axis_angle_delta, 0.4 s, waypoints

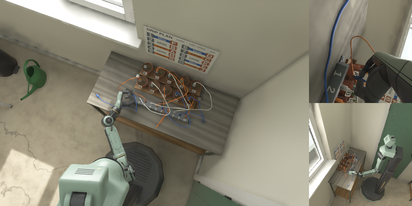R 546 134 83, 64 -71 -30, 75 66 6, 0, tips 23 44 129, 24 69 130, 8 54 75, -14 52 67. Base. Camera 212 -150 1519, 23 10 -97, 38 -93 0

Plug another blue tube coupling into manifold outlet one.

position: 0.0 0.0 -0.8; rotation: -0.86 0.37 0.34 1.5; thumb: 0.1 0.5 -0.2; index: 0.1 -0.5 -0.3; middle: 0.0 0.0 0.0; ring: 0.0 0.0 0.0
